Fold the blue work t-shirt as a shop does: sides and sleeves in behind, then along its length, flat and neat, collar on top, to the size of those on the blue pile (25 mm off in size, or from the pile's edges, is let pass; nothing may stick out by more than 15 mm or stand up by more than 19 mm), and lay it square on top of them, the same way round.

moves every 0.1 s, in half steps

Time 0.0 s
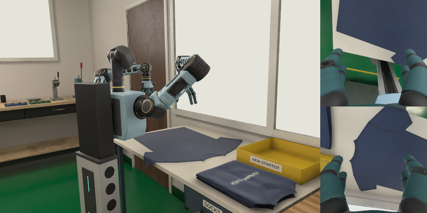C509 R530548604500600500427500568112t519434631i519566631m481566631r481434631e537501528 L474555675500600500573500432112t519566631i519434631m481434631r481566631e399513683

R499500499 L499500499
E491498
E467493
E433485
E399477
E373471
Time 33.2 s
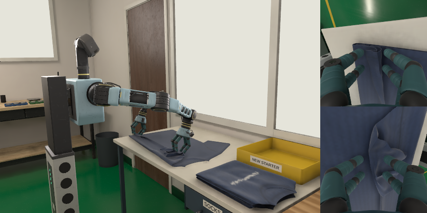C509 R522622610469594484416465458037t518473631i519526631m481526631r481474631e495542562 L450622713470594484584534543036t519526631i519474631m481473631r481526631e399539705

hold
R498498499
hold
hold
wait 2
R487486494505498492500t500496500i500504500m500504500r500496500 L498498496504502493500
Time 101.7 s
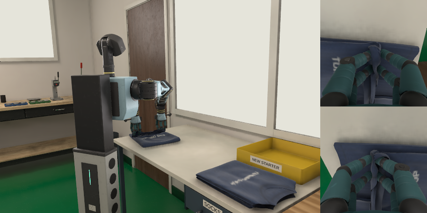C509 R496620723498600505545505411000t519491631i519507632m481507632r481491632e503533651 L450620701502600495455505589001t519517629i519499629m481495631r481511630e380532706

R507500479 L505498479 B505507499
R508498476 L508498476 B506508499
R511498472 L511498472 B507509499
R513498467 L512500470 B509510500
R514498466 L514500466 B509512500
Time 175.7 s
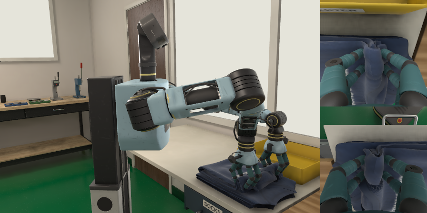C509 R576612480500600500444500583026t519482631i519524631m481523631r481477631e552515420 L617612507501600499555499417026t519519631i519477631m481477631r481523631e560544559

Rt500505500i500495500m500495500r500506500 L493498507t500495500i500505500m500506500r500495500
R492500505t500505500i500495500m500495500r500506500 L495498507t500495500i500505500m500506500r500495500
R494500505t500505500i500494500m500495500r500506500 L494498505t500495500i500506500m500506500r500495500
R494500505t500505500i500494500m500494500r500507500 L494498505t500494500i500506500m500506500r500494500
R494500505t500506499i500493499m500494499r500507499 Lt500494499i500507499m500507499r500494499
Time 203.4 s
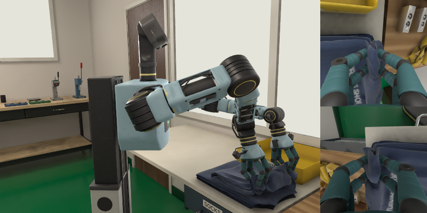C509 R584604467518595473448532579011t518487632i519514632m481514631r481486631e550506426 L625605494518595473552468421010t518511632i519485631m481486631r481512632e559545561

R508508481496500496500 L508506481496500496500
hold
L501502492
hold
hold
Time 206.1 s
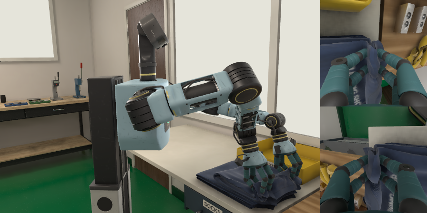C509 R586610464520593470448536577011t518487632i519514632m481514631r481486631e551511425 L627610491520593469552463423010t518511632i519485631m481486631r481513632e559548559

R498504500
R498502500498500498500
L498500500500500498500
hold
hold
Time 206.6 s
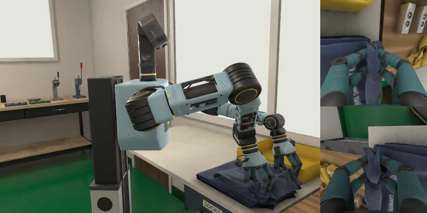C509 R586610464521593469449537577011t518487632i519514632m481514631r481486631e551511426 L627610491521593469551462423010t518511632i519485631m481486631r481513632e559548560

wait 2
R498498498 L498498498t500487494
R498498496t500506497i500489495m500490496r500510496e503512490 L498498496t500495497i500511496m500508497r500490495
R499496494t500489500i500508500m500508500r500492500e503514484 Lt500512499i500493499m500491500r500509499
Rt500477500i500523500m500523500r500478500e504520482 L500496496t500525500i500479500m500477501r500523500
R501496494t500476499i500525499m500525499r500476499 L500496496t500526499i500476500m500475500r500525499
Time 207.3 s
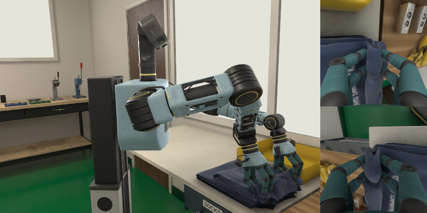C509 R586610464521593469448538577027t518477632i519520632m481521632r481478632e552513424 L627610491521593469551462423027t518522632i519479631m481479631r481521632e559548559

Rt500482499i500521499m500522499r500479499 L502494496t500520499i500480500m500480500r500522499
R500496496t500493499i500510499m500510499r500490499 L500496496t500507499i500490499m500491499r500510499
R500496496i500503500r500497500 L500496496i500496500m500495500
R500494496m500502500r500501500 L500496496i500499500m500497500
R500494496 L500494496r500499500
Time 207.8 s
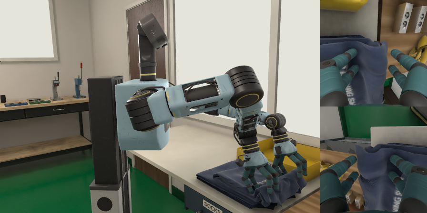C509 R587610463521593469448538577062t518461631i519539631m481539631r481460631e552513423 L627610490521593469551462423062t518540631i519461631m481461631r481540631e559548558

R500494496m500501500
R500494498m500499500 L498494498500502500500
R500494498 L498494498t500499500m500500499
R500494498 L500492498m500501500
R500494496 L500492496500500500500
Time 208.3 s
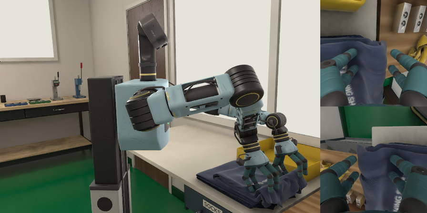C509 R587609463521593469449538577062t518461631i519539631m481539631r481461631e552513422 L628609490521593469551462423062t518539631i519461631m481460631r481539631e560547558

R500492496 L500492496
L498492496
R498492498 L498492498
hold
hold
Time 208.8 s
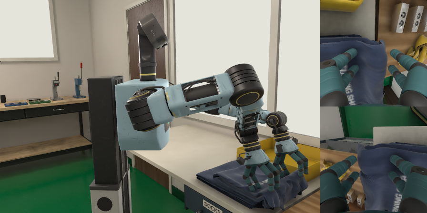C509 R588607462521593469449538577062t518461631i519539631m481539631r481461631e551512422 L628608489521593469551462423061t518539631i519461631m481461631r481539631e560547557

L498496500
hold
hold
hold
hold
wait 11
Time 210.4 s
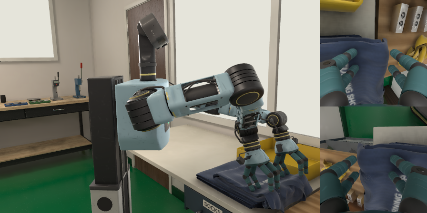C509 R587607462521593469449538577062t518461631i519539631m481539631r481461631e551512422 L628607489521593469551462423061t518539631i519461631m481461631r481539631e560547557

R498488502502502500500t500509500i500492500m500491500r500508500 L496488500t500491500i500508500m500508500r500492500
R496478504502502502500t500512500i500488500m500488500r500512500 L494478505502500502500t500488500i500512500m500512500r500488500
R493472509t500512500i500488500m500488500r500512500 L493472507t500488500i500512500m500512500r500488500
R491474511502500502500t500501500i500498500m500498500r500502500 L489472511504500502500t500499500i500502500m500502500r500498500
R486478519504500502500t500504500i500493499m500493499r500507499 L484478520t500495500i500507499m500507499r500493499
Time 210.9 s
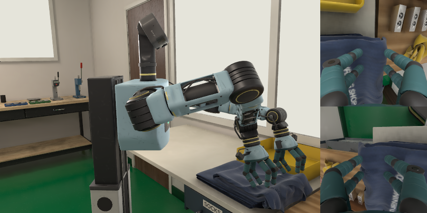C509 R587603464520593470449536578041t518471631i519529631m481529631r481471631e551510421 L627603490520593470551464422041t518528631i519471631m481471631r481529631e560545559

R480482528504500502500t500504500i500495500m500495500r500505500 L479482530504500502500i500505500m500505500r500495500
R474486543504500502500i500493499m500494500r500506499 L472486543504500504500t500496499i500506499m500506499r500494499
R467488555504500504500i500498500m500498500r500502500 L465488557t500498500i500502500m500503500r500498500
R460490568t500504499i500494499m500495499r500506499 L458488568504500504500t500496499i500506499m500506499r500494499
R456492574504500504500t500501500i500501500m500500501r500500501 L454490574504500504500t500501500i500500501m500499500r500501500
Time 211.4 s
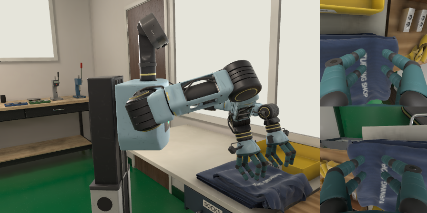C509 R581601474518594472448533579028t518477631i519522631m481522630r481478631e551509425 L621601500519594472552466421028t518522630i519478631m481478631r481522630e557544569

R455494576i500501500m500501500 L452492575504500504500t500501500i500499500m500499500r500500501
R454496574504500504500 L452496573504500504500r500502501
R456498570m500501500r500499500 L454498566504500504500t500500501i500499500
R458500566504500502500 L455502562
R460504564504500502500 L457504560504500504500
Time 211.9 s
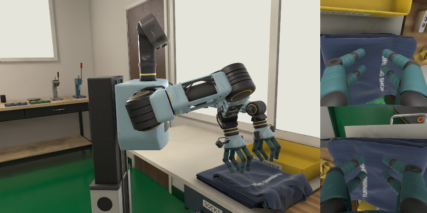C509 R572600488516595474448531580030t518477631i519523631m481523631r481477631e551511435 L612600514518595475553469421031t518524631i519477631m481477631r481524631e550542582

R459506562506500501500 L457508558
R459510562 L459510558504500504500
R459514562504500502500 L459514558
R459518562504500502500 L459516556504500504500
R459520562504498504500e496542543 L459520556
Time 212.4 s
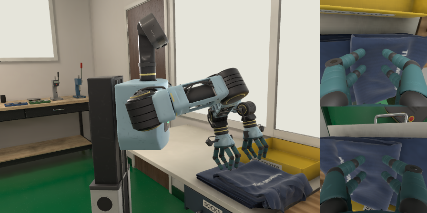C509 R565603501515596476447528580030t518477631i519523631m481523631r481477631e550515445 L604603526516596477553472420031t518523631i519477631m481477631r481524631e542542592

R459522562e497560538 L459522556504502504500
R461522558504500502500e499570530 L463522554
R471516541e498556522 L473516537502500504500
L484508520
R493504507 L492502505
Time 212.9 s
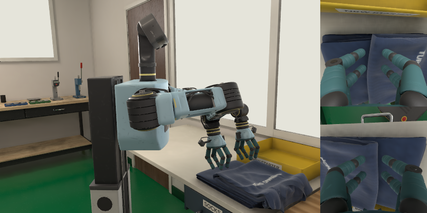C509 R559607511514597478447526581030t518477631i519523631m481523631r481477631e549525451 L599607535515597478554474420031t518523631i519477631m481477631r481524631e535541598

hold
hold
hold
R498500498 L498502500
R498504496 L498506498
R499510494e503518492 L500510498
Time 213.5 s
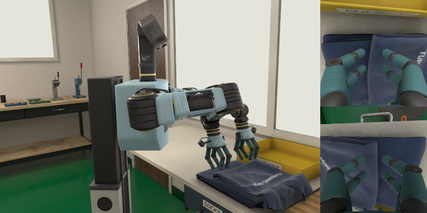C509 R559607511514597478447526581030t518477631i519523631m481523631r481477631e549526451 L599607535514597478554474420031t518523631i519477631m481477631r481524631e535542598

R499512492e503522494 L500512496
R501514492500498500500e503522494 L500512498
R501514494e501520494 L498514498e502504498
R501514494 L498514498e502504498
R499512494 L498514496500502500500e506500495
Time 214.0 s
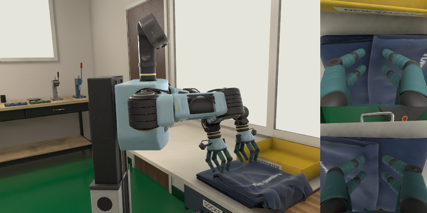C509 R560610510514597478446526580030t518477631i519523631m481523631r481477631e550530450 L599610535514597478554474420031t518523631i519477631m481477631r481524631e536542598

R499510494 L500510496e506500495
R499506494 Le502502498
L498502498
hold
hold
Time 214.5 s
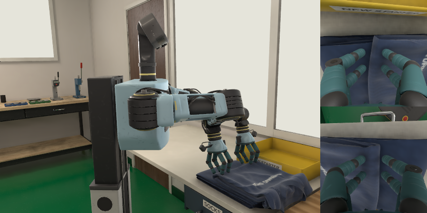C509 R560611509514597478446526580030t518477631i519523631m481523631r481477631e550530449 L599612535514597478553474419031t518523631i519477631m481477631r481524631e536542597

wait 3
R498500498 L498500498
R498504498 L498504498
R498508500 L498506498
R498510500e498516502 L498508498
R498510498e500522498 L498508498
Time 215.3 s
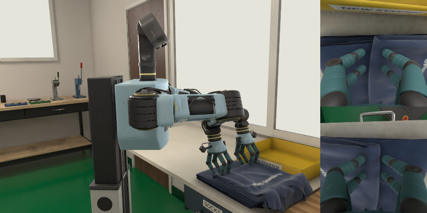C509 R560613509514597478446526580030t518477631i519523631m481523631r481477631e550531450 L599613535514597478553474419031t518523631i519477631m481477631r481524631e536543597

R498508498e500526496 L498506498
R498508496e501522492 L498506498
R498504498
R498504498 L498504500
hold
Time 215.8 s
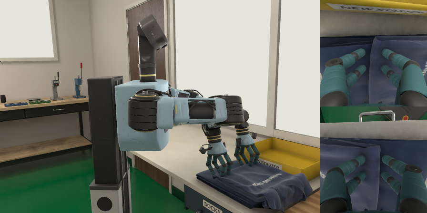C509 R560614509514597478446526580030t518477631i519523631m481523631r481477631e550535449 L599614535514597478553474419031t518523631i519477631m481477631r481524631e536544597

hold
hold
hold
hold
hold
L500498496
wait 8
R498500498
R498502498 L498500498
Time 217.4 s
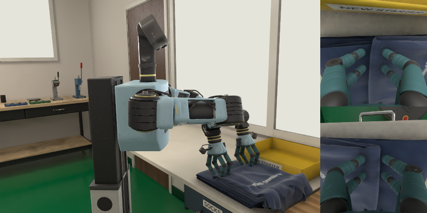C509 R560614509514597478446526580030t518477631i519523631m481523631r481477631e550535449 L599614534514597478553474419031t518523631i519477631m481477631r481524631e536544597

L498502498
R498504498 L498504498
L498504498
R498504498 L498504498
R498504498t500499500
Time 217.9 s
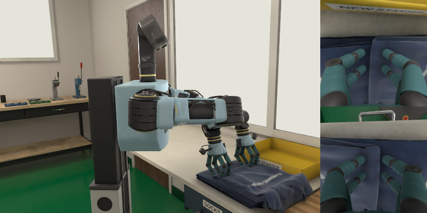C509 R560615509514597478446526580030t518477631i519523631m481523631r481477631e550535449 L599615534514597478553474419031t518523631i519477631m481477631r481524631e536544597

R498504498 L498504498
R498504498
hold
R498498498 L498498498t501500499
Rm500501501
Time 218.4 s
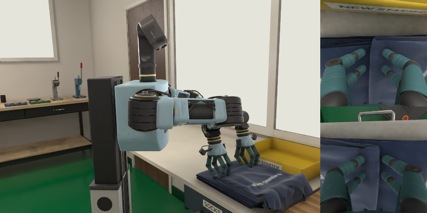C509 R560615509514597478446526580031t518476631i519523631m481523631r481476631e550536449 L599615534514597478553474419030t519523631i519477631m481477631r481524631e537545597

hold
Rt500500501 Lt500501500
hold
Rm500501500
hold
R500500496t500506500i500496501m500494500r500505500 Lt500496500i500505500m500504500r500494499
Rt500507499i500496500 L500498496r500494500
R501500494t500507499i500495500r500505500
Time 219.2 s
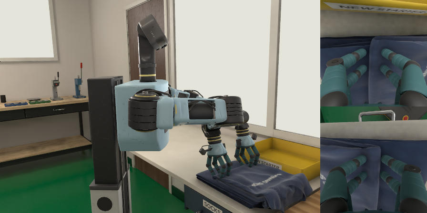C509 R560615509514597478446526580025t518480632i519521631m481520631r481479631e550535449 L599615534514597478553474419025t519521631i519480631m481479631r481521631e536544597

R501500494t500507500i500495500m500494500r500505500 L501498494t500496500i500505500m500504500r500495500
R501498494i500495500m500494500r500506500 L501498492i500505500m500504501r500495500
R501498492t500506500i500495500m500494500 L503498492t500496500r500494499
R503498492t500507499i500494500m500494500r500506500 L503498492t500496500i500505500m500504500
R503500492t500508499i500494500m500494500r500506500 L503498492i500505500m500506500r500494500
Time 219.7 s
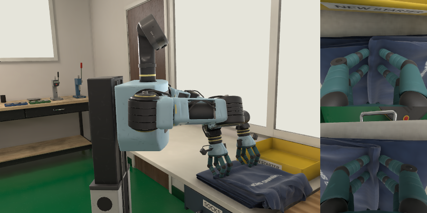C509 R560615508514597478446526580014t518486632i519517632m481513632r481485632e550535448 L600615533514597478553474419016t519517631i519485631m481483631r481515631e537545596

R503500492t500507499i500494499m500493499r500506499 L503498492t500496501i500505500
R503500490t500501499i500493499m500493499r500507499 L503500492t500496500i500506500m500506500r500495500
Ri500493499m500492499r500507499 L503500492t500495500i500506499m500507499r500494499
Ri500493499m500495499r500507499 Lt500494499i500507499m500507499r500493499
Ri500493499m500497499r500503499 L500502496i500507499m500507499r500493499
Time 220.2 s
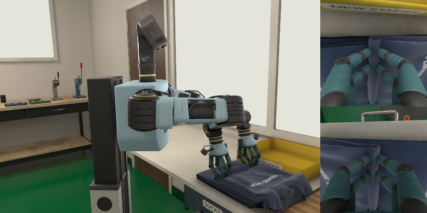C509 R561615507514597479446526580009t518488631i519512632m481510633r481488633e550535447 L601614532514597478553474419007t519512631i519489632m481489632r481511632e538545595

R502502496i500492499 Lt500494500m500506500r500494500
Ri500492499 Lt500495500i500507499m500507499r500498499
Ri500495498m500494498r500505498 Lt500499500i500503499m500508499
Rt500507497i500489494m500487494r500513495 Lt500495498i500509497m500509497r500491497
Rt500512495i500482490m500480490r500520491 Lt500489495i500516492m500515492r500483493
Rt500515494i500478488m500477488r500524488 Lt500485493i500523488m500522488r500476489
Lt500484492i500523487m500523487r500475487
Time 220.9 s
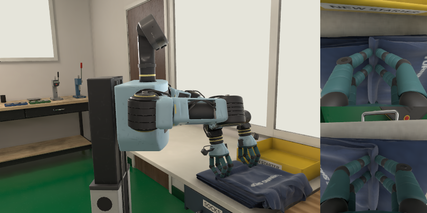C509 R561615507514597478446526580004t518489631i519509632m481509632r481489632e550535447 L601614532514597478553474419002t519510632i519491632m481491632r481509632e538545595

Rt500513494 Lt500485493r500476488
Li500523488
Rr500522489 Li500522488m500522488r500477488
R500500496502500500500t500505497i500489494m500488493r500512493 L498500498502500500500t500494496i500512493m500512493r500488493
R500498498502500502500t500490500i500508499m500507498r500494498 Lt500510499i500492498m500492498r500507498
R500496498t500480500i500521499m500521499r500481499 L498498496504498500500t500521500i500478499m500479499r500521499
R500496498502500502500t500479501i500524500m500524500r500478500 L498496496t500523500i500475499m500476499r500524499
R500494498504500502500t500484500i500519500m500520500r500481500 L498494496504500502500t500516500i500480500m500480500r500523500
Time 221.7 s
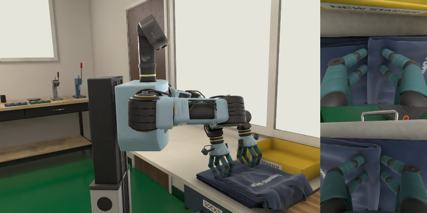C509 R562614507513597479446525581036t518473631i519524631m481524631r481476631e551535446 L601614532514597480554475419035t519527631i519476631m481476631r481523631e539545595

R498492498504500502500t500494500i500509500m500509500r500491500 L498492498504500502500t500506500i500491500m500491500r500510500
R498490496506500503500t500499500i500502500m500502500r500497500 L498492498504500504500i500498500m500498500r500502500
R498492496t500502500 L498492498506500503500t500499500
R498492498506500503500t500502500i500496500m500496500r500504500 L498492498506500503500
R498494498506500503500t500506499i500490498m500490498r500510498 L498494498506500503500
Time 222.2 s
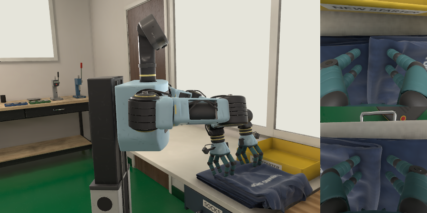C509 R562613507512598483446521581048t518468631i519532631m481532631r481468631e551534444 L601613532512598483554479419049t519532631i519467631m481467631r481533631e540544594

R498496500t500507499i500488498m500488498r500512498 L496496500
R496498500504500504500t500499500i500503500m500503500r500498500 L496498500504500504500
R496500500504500504500m500507501 L496500500504500504500
hold
R498502498r500496501 L498502500504500502500
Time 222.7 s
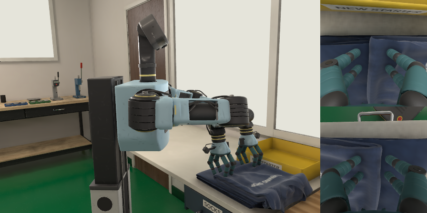C509 R561613507509599486445517582046t518469631i519531631m481531631r481470631e552534442 L600613532510599486555483418048t519532631i519468631m481468631r481533631e541544593

R498504498502500502500
R498504498 L498504498
R498506498 L498504498
hold
hold
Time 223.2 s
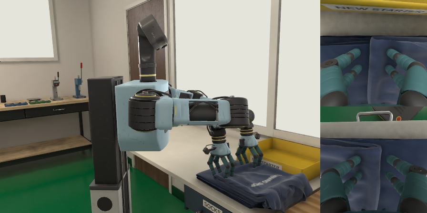C509 R561614507508599487445516582048t518468631i519532631m481532631r481468631e552535442 L600614532509599487555484418048t519532631i519468631m481468631r481533631e542545592

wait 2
R498500498 L498500498
R498502498 L498502498
R498506498502502500500 L498506498
R498508498 L500506498500500502500
R498508498 L500506498
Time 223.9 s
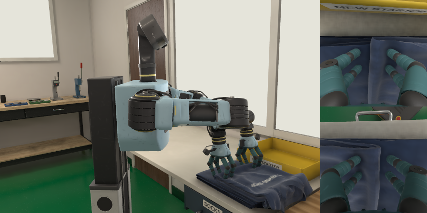C509 R561615507508599487446515583048t518468631i519532631m481532631r481468631e552536442 L600615532509599487555484418048t519532631i519468631m481468631r481532631e542545592

R498506498 L500504498
hold
Rt501500501 L498502498
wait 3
R498502498500498498500t500504500i500497500m500497500r500504500 L498502496t500497500i500503500m500504500r500497500
R500502496t500506500i500495500m500495500r500505500 L500502496t500495500i500505500m500505500r500495500
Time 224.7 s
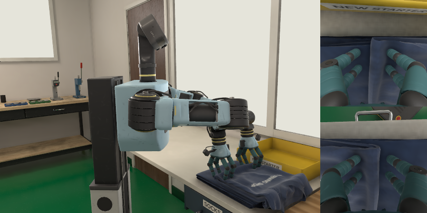C509 R561616507508599487446515583047t519468631i519532631m481532631r481468631e552536442 L600616532508599487555484418048t519532631i519468631m481468631r481532631e542545592

R501502494498498498500r500505500 L499502494500500498500
R501502494498500498500t500506500i500495500m500495500r500505500 L501502494t500495500i500505500m500505500r500495500
R501502494496500498500t500506499i500495500m500495500r500506499 L501502492498500496500t500495500i500505500m500505500r500495500
R501502492496500496500t500506499m500495500 L503502492496500496500t500495500i500505500m500505500r500495500
R503502492496500496500t500506500i500495500m500495500r500505500 L501502492496500496500t500495500i500505500m500505500r500495500
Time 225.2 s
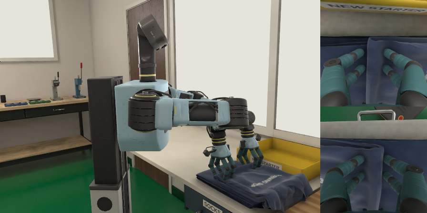C509 R562616506510598485445518582033t519476631i519525631m481525631r481474631e552536442 L601616531510598486554483418034t519525631i519475631m481475631r481526631e542546591

R503502492496500496500i500496500m500495500r500505500 L501502494494500497500t500495500i500505500m500505500r500495500
R501502492494500497500t500505500i500496500m500495500 L501502494494500497500t500495500i500505500m500505500r500495500
R501502492494500497500t500506500i500496500m500495500r500505500 L501502494493500495500t500495500i500505500m500505500r500495500
R501502492493500495500t500506500i500496500m500495500r500505500 L503502494493500495500t500495500i500504500m500505500r500495500
R503502492491500493500t500506500i500496500m500495500r500505500 L503502492491500493500t500495500i500505500m500505500r500495500
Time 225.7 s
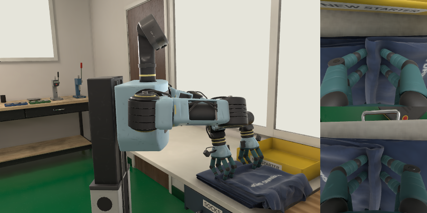C509 R563616505513597481446523581022t519482632i519520631m481519631r481480631e551535444 L602616530513597481554477419021t519519631i519481631m481481631r481520631e541546592

R503502492489500493500t500507499i500495500m500495500r500505500 L503502492489500493500t500495500i500505500m500505500r500495500
R503502492487500491500t500507499m500495500r500505500 L503502492487500491500t500495500i500505500m500505500r500495500
R503504492485500489500t500507499i500495500m500494500r500505500 L501502494485500489500t500494500i500505500m500505500r500495500
R503504490483500487500t500506500i500500499m500494500r500506500e491510529 L501504492483500489500t500494500i500505500m500506500r500495500
R503504492t500506500i500501500m500493500r500506500 L501502494487500491500t500494500i500505500m500506500r500494500
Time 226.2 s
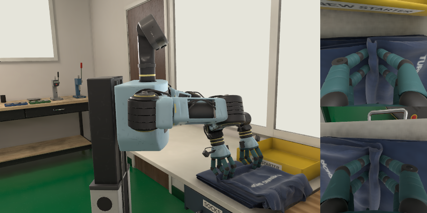C509 R564616504519594473447533578012t519489631i519517631m481514632r481485631e550535448 L603616529519594473552467421010t519512632i519486631m481486631r481515631e538546595

Rt500506499m500493499r500506499 Lt500494500i500506500m500506500r500494500
Rt500506499m500493499r500506499 Lt500498499i500504499m500506499r500494499
Rt500502499m500492499r500507499 Li500502499m500507499r500493499
Rm500497498 Lm500508499r500492499
Rt500503499i500499500m500495498r500504498 Lt500494498i500507497m500507497r500493497
Rt500509496i500490497m500486493r500513494 Lt500488495i500517493m500516492r500484492
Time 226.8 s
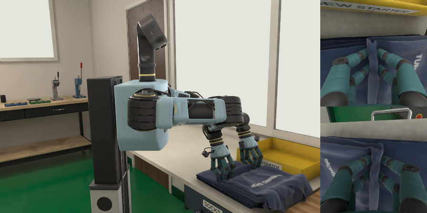C509 R564616503521593470448537577010t519492631i519518631m481512632r481488632e550536449 L603616528521593470551463422008t519511631i519487632m481489633r481512632e537546595

Rt500514493i500482493m500477489r500521489 Lt500483492i500525488m500524486r500476486
Rt500517491i500477490m500472485r500526486 Lt500482491i500527486m500526485r500474485
Rr500525486 Lr500475486
Li500525487m500525486
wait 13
R498498498502502500500 L500498498502500502500
R498494498502502502500 L498492500502500504500
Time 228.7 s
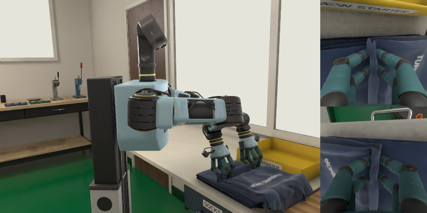C509 R564615503521593470448537577004t519495630i519515630m481510632r481489631e550536449 L603615528520593470551464422004t519508630i519488631m481491632r481510631e537546595

R498490498504502504500 L498488500505500506500
R498488500507502505500 L498486500507500505500
R496486500509502505500 L496484500509500505500
R496486500510500505500 L496484500509500505500
R494486503510500505500 L494484503510500505500
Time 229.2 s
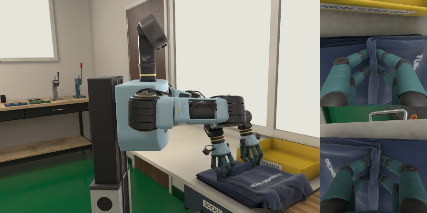C509 R564613504517595474448531579004t519495630i519515630m481510632r481489631e551535446 L603613529517595474553469421003t519508630i519489631m481491632r481510631e539545595

R494486503511500507500 L494488503511500507500
R496490502 L496490502
hold
hold
hold
hold
